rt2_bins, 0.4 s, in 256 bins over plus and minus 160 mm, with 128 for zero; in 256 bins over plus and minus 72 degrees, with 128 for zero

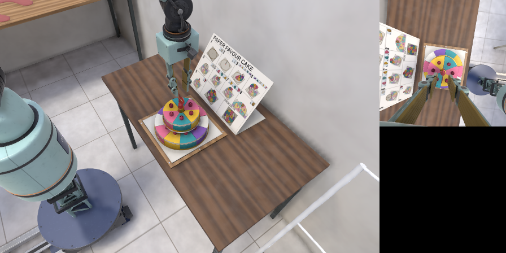R 629 -189 276, 1 0 -100, -100 0 -1, 36. Base. Camera 265 -797 971, 33 49 -80, 83 -56 0

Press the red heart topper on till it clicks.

0 128 128 155 128 128 128 203 128 128 128
